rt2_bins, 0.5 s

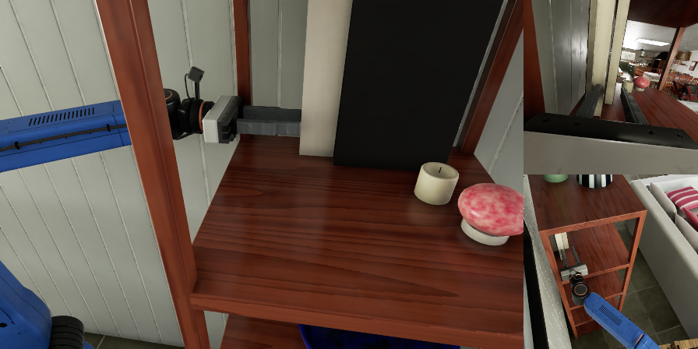R 594 -634 1228, 20 -98 0, -98 -20 0, 48. Camera 16 -781 1500, 78 29 -55, 34 -94 -1

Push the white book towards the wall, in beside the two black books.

0 129 125 128 128 128 128 159
